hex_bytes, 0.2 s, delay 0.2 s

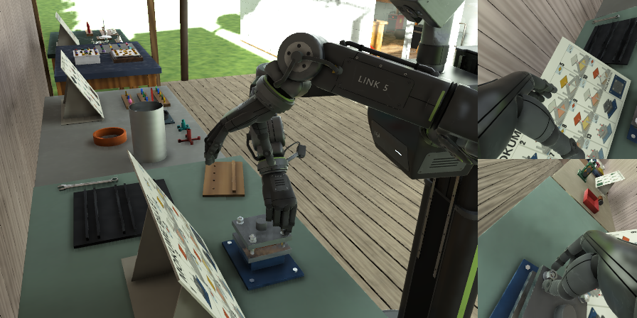R 96 516 767, 0 100 0, 24 0 -97, 9, tips 13 24 105, 13 53 106, 5 38 63, -8 34 56, -18 34 50. L 5 307 663, 0 100 0, 98 0 -20, 81, tips 13 10 103, 18 -89 104, 3 -90 105, -11 -90 102, -24 -88 86. Base. Camera 619, 0 42 91, 100 0 0

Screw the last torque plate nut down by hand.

800800800800800800FFF7F88377FB80A7D37FB800800800800800800800800800800800800800800800000800800800800800800800800800800800800800800800800800800
